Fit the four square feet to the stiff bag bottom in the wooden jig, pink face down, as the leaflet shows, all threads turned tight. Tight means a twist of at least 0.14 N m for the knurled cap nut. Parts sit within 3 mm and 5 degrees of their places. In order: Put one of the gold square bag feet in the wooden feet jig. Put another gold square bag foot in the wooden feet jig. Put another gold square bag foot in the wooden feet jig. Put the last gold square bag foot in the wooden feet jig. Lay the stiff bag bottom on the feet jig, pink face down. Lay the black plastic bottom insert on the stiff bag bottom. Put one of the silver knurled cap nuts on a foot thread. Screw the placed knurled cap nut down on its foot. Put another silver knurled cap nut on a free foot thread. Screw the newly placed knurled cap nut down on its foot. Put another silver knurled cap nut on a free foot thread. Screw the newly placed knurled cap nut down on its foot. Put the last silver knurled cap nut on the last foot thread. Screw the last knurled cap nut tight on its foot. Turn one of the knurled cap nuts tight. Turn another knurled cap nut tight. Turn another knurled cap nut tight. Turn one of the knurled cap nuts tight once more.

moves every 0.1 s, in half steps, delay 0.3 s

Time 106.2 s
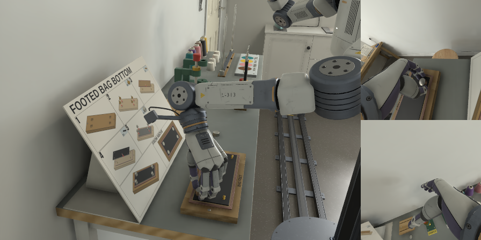C526 R527514598447557438429511570096t515488623i521606624m504606625r487607622l472604602e621547635 L512618403499600500443500582025t515473624i524434626m506433625r490460566l479461560e573552398

hold
L500500500
hold
Lt500498500i500503500m501502500
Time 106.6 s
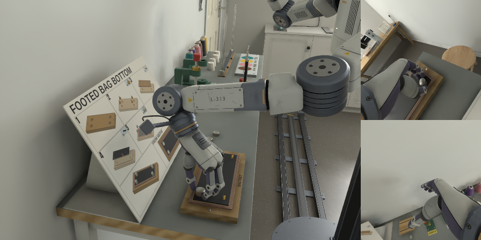C526 R528514598447557438429511570096t515488623i521606624m504606625r487607622l472604602e621547635 L512618403500600500422500563025t515473624i524434626m506433625r490460566l479461560e570553403

L500500500500502500500t500495500i500505500m501505500
L500500500500504500500i500505500m500505500
L500500500500510500500t500499500i500502500m500501500
L500500500500518500500t500495499i499503499m500501499r500500499l500500499
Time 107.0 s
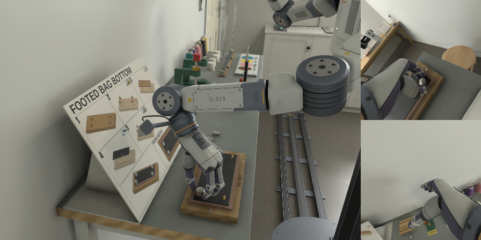C526 R527514598447557437429511570096t515488623i521606624m504606625r487607622l472604602e621547635 L512618403500600500423500563024t515473624i524434626m506434625r490460566l479461560e570553403

L500500500500550500500t501490497i499505498m500503498r500500497l501500497e516488467
L500500500499588502500t501487496i499506498m500505498
L501498498500610500500t501487496i499508498m499507498r500500497
L501498498500618500500t501487496r500500497l501500497
